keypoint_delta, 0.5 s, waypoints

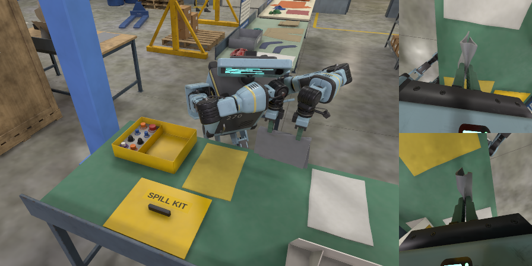R 329 724 1012, 1 100 1, 46 -1 89, 5. L 446 725 953, 0 100 0, -47 0 -88, 7. Base. Camera 996, -1 59 81, 100 1 0

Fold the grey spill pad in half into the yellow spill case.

R503492509501499505497499497 L502491508503500505499500497 B500500500
